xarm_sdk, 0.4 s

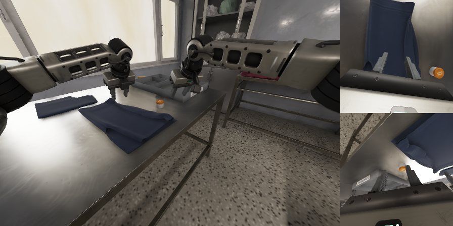R 602 62 149, 45 32 -84, -58 82 0, 50. L 580 334 132, 28 39 -88, 83 -56 2, 47. Base. Head 10 30. Camera 129 16 326, 85 15 -50, 17 -98 0
right.set_servo_cartesian([602.3, 61.6, 148.9, 180.0, 33.1, -144.8])
right.set_gripper_position(384)
left.set_servo_cartesian([579.9, 333.8, 132.1, 179.0, -28.8, 56.5])
left.set_gripper_position(362)
base.move(0.0, 0.0, 0.0)
head.move(10.1, 30.1)

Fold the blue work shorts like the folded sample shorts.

right.set_servo_cartesian([602.3, 61.5, 148.9, 180.0, 33.1, -144.8])
left.set_servo_cartesian([533.6, 296.2, 119.7, 179.4, -19.8, 60.9])
left.set_gripper_position(339)
